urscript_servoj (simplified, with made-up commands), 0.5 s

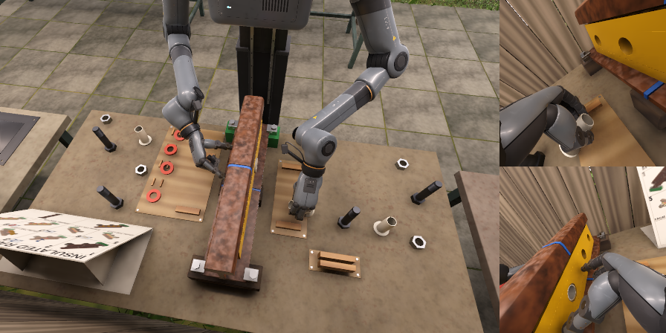R joints -19 20 -24 117 46 -37 35, 435 -49 113, 0 87 -50, 99 -7 -11, 67, tips 17 -10 123, 29 103 125, 6 44 75, -13 40 67. L joints 7 41 -44 103 5 -51 59, 521 181 49, 1 -8 -100, -100 0 -1, 24, tips 18 -26 123, 25 -65 125, 6 -66 123, -13 -42 57. Torso joints 773. Base. Camera 840 87 795, -51 -8 -86, -15 99 0
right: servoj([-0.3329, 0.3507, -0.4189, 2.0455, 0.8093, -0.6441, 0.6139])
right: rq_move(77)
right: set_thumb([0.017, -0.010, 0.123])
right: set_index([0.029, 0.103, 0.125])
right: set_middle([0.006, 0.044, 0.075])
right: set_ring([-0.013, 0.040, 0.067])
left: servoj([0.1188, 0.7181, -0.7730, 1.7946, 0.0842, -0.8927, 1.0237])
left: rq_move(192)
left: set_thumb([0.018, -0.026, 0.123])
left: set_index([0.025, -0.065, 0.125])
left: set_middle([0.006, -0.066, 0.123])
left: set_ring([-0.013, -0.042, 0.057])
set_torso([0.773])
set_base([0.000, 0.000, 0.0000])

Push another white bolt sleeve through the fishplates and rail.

right: set_thumb([0.016, -0.011, 0.122])
right: set_index([0.029, 0.104, 0.124])
right: set_middle([0.006, 0.044, 0.074])
right: set_ring([-0.013, 0.039, 0.068])
left: servoj([0.1232, 0.6322, -0.8053, 1.6827, 0.0074, -0.8426, 1.0514])
left: rq_move(255)
left: set_thumb([0.018, -0.043, 0.119])
left: set_index([0.025, -0.055, 0.122])
left: set_middle([0.006, -0.058, 0.122])
left: set_ring([-0.013, -0.043, 0.057])
